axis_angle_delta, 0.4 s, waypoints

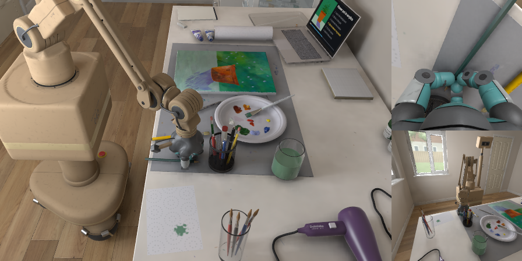R 531 -333 11, 0 0 -100, 5 100 0, 6, tips 0 -16 110, 10 6 111, -10 6 111. Camera 560 -1014 788, 0 72 -69, 100 2 1

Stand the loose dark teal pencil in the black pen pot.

position: 0.1 0.8 1.0; rotation: -0.60 0.35 -0.72 4.2; gripper: 0.0; thumb: 0.0 0.2 -0.2; index: -0.4 -0.3 -0.4; middle: 0.4 -0.3 -0.4
